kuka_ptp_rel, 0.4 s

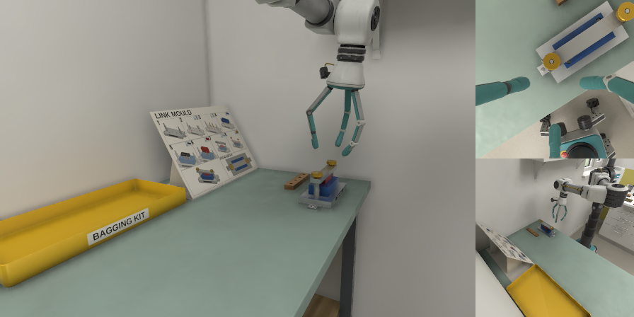R joints 94 31 92 138 -79 -82 58, -22 -521 172, -2 -18 -98, -67 73 -12, 69, tips 0 -41 200, 36 20 199, -36 21 199. Torso joints 443. Base. Camera 626 -147 309, -64 -73 -22, -75 66 -4

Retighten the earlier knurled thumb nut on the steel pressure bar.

END
